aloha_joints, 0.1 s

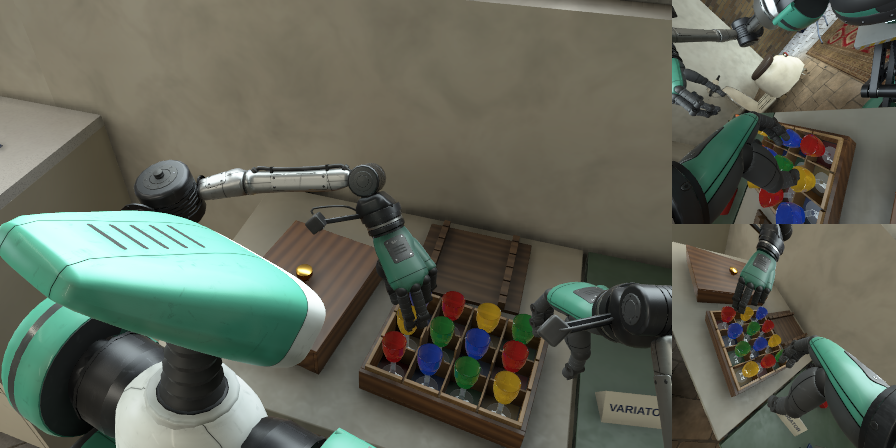R joints 130 93 -80 117 114 -84 -12, 434 -324 244, 0 0 -100, 73 68 0, 53, tips 15 13 124, 24 80 125, 7 81 125, -10 41 66, -21 39 59. L joints 112 22 -85 90 129 -70 -62, 461 -90 153, 5 -14 -99, 57 81 -9, 46, tips 15 -16 124, 24 -77 125, 6 -77 126, -10 -41 64, -22 -39 58. Torso joints 149. Base. Camera -97 -338 880, 62 41 -66, 53 -85 -4
[1.959, 0.391, -1.477, 1.577, 2.247, -1.218, -1.088, 0.48, 0.015, -0.016, 0.124, 0.024, -0.077, 0.125, 0.006, -0.077, 0.126, -0.010, -0.041, 0.064, -0.022, -0.039, 0.058, 2.273, 1.624, -1.403, 2.050, 1.997, -1.475, -0.214, 0.55, 0.015, 0.013, 0.124, 0.024, 0.080, 0.125, 0.007, 0.081, 0.125, -0.010, 0.041, 0.066, -0.021, 0.039, 0.059, 0.149, 0.000, 0.000, 0.000]

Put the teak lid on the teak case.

[1.957, 0.524, -1.474, 1.621, 2.264, -1.301, -1.122, 0.47, 0.015, -0.016, 0.124, 0.024, -0.077, 0.126, 0.006, -0.077, 0.126, -0.010, -0.041, 0.065, -0.021, -0.039, 0.059, 2.272, 1.623, -1.404, 2.050, 1.996, -1.475, -0.214, 0.55, 0.015, 0.013, 0.124, 0.024, 0.081, 0.125, 0.007, 0.081, 0.125, -0.010, 0.041, 0.066, -0.021, 0.039, 0.060, 0.149, 0.000, 0.000, 0.000]
